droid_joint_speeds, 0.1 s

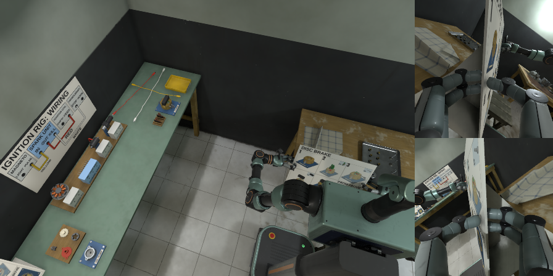R joints -1 27 73 113 -82 14, 445 -214 49, 25 96 -13, 83 -28 -49, 5, tips 0 -13 130, 12 9 131, -12 9 131. L joints 1 21 74 105 -82 17, 452 164 48, 20 -97 -13, -84 -24 49, 5, tips 0 13 129, 12 -9 130, -12 -10 130. Torso joints 781. Base. Camera -331 455 1433, 49 17 -85, 31 -95 -1

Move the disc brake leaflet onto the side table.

[0.09, 0.19, -0.21, 0.18, -0.15, -0.08, 0.83, 0.000, -0.021, -0.001, 0.000, 0.033, -0.001, 0.000, 0.033, -0.001, 0.02, 0.24, -0.07, 0.23, -0.09, -0.02, 0.83, 0.000, 0.011, -0.001, 0.000, -0.022, -0.001, 0.000, -0.022, -0.001, 0.000, 0.000, 0.000, 0.00]
